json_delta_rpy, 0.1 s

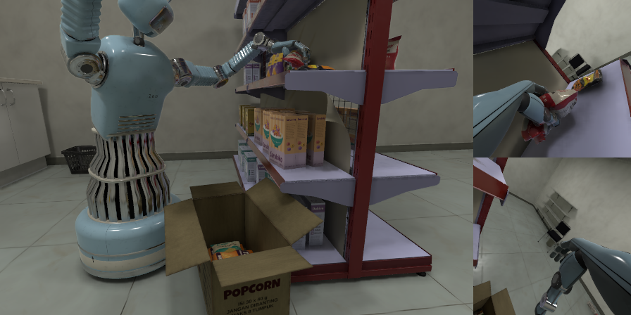R 570 40 1098, 0 0 -100, 100 0 0, 108, tips 16 23 126, 25 155 127, 7 155 127, -11 156 122, -28 156 103. L 525 558 853, 31 -1 -95, -95 1 -31, 13, tips 17 -76 126, 25 -115 127, 7 -97 128, -11 -101 123, -28 -104 106. Camera 1115 -467 731, -66 71 -24, 73 68 -2

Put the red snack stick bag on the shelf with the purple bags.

{"right": {"position": {"x": -0.1, "y": 0.1, "z": 0.0}}, "left": {"position": {"x": 1.0, "y": 5.5, "z": -2.2}, "rotation": {"roll": 0.2, "pitch": 0.2, "yaw": 0.9}, "grip": 0.00}}
